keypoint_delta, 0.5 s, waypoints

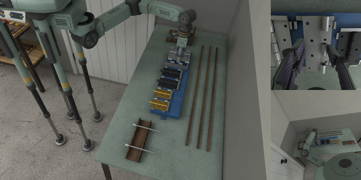R 257 786 964, -1 100 -5, -29 -6 -95, 46. Base. Camera 869, 0 75 67, 100 0 0

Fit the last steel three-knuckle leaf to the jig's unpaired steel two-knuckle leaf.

R495516519497500492503501510 B500500500
